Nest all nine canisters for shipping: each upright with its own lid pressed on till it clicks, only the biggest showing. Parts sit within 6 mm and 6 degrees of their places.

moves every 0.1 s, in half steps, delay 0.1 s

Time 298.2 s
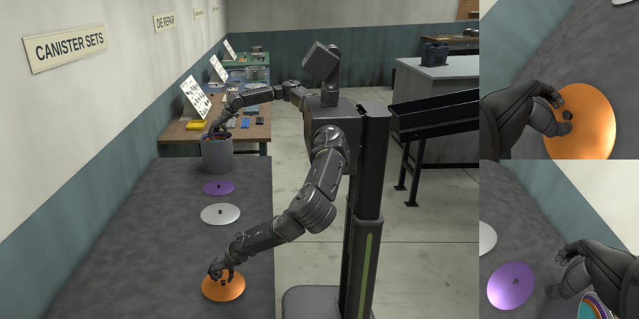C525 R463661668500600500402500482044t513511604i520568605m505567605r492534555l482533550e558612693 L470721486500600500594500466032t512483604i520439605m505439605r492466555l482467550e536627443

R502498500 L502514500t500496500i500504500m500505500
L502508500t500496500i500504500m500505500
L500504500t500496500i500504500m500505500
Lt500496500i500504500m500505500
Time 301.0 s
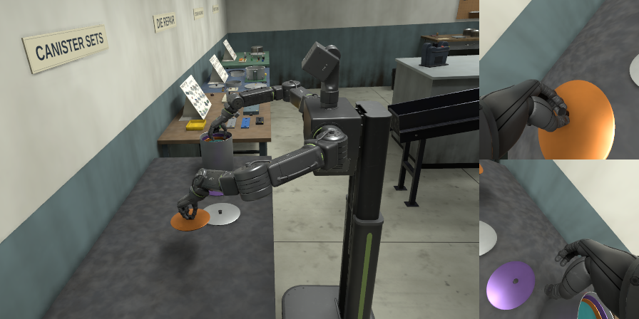C525 R463661668500600500402500482044t513511604i520568605m505567605r492534555l482533550e558613694 L438689541501600500594499467008t513473605i520452605m506453606r492465547l482465543e500620472

L439434606500500502500
L439434604e458476609
L441436604
L442438600
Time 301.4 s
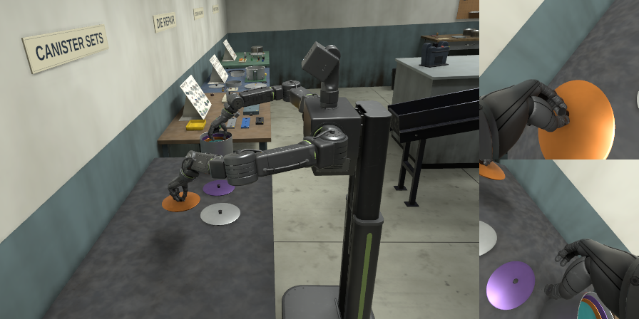C525 R463661668500600500402500482044t513511604i520568605m505567605r492534555l482533550e558613694 L427679559501600500594499467008t513473605i520452605m506453606r491465547l482465543e492617488

L452446586
L463456566
L478472540
hold
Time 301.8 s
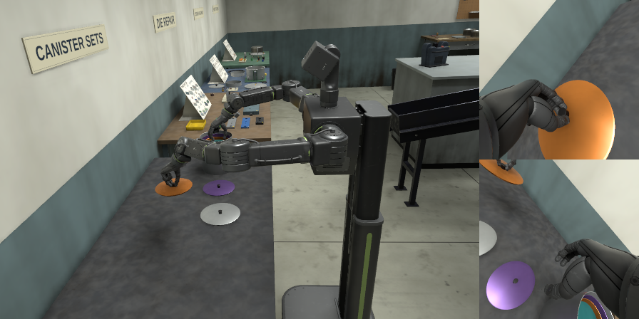C525 R463661668500600500402500482044t513511604i520568605m505567605r492534555l482533550e558612694 L420671573501600500594499467008t513473605i520452605m506453606r491465547l482465543e488615505

hold
hold
hold
hold
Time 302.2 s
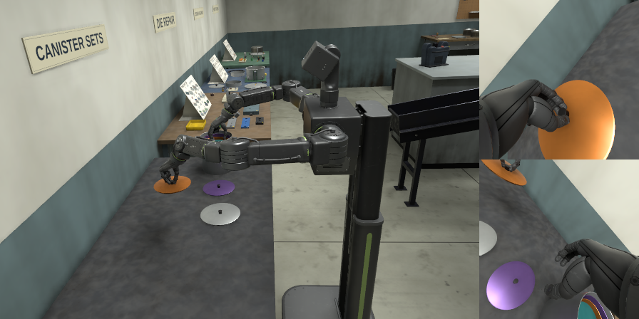C525 R463661668500600500402500482044t513511604i520568605m505567605r492534555l482533550e558612694 L418670574500600500594500467008t513473605i520452605m506453606r491465547l482465543e488615508

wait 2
L503496495
Lt500487496i499507498r500499500
L503496495
hold
